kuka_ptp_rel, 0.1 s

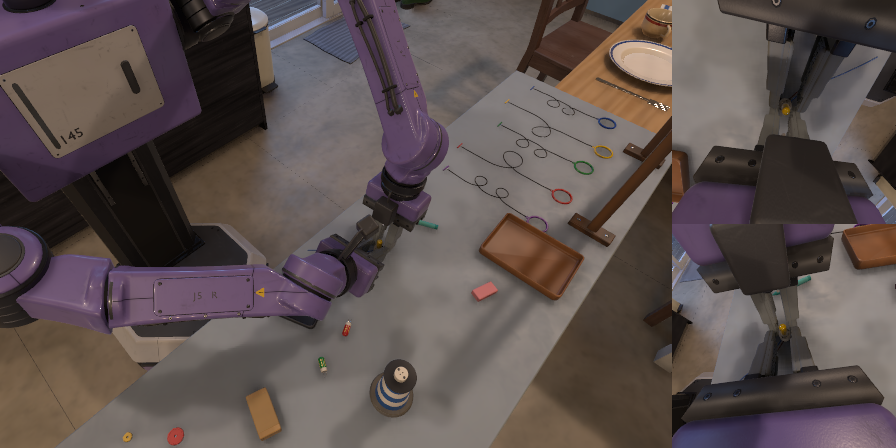R joints 81 1 82 53 126 52 -83, 557 197 782, -8 82 -57, 99 10 0, 22. L joints 133 18 12 91 -2 -52 -64, 554 230 777, 2 -18 -98, -99 -10 0, 16. Torso joints 603. Camera 766 -133 1372, -40 44 -80, 72 69 2

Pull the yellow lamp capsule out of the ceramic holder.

R: PTP_REL {A1 0.05, A2 -0.04, A3 0.01, A4 0.04, A5 -0.01, A6 0.04, A7 0.05}
R: GRIP(19.0)
L: GRIP(10.0)
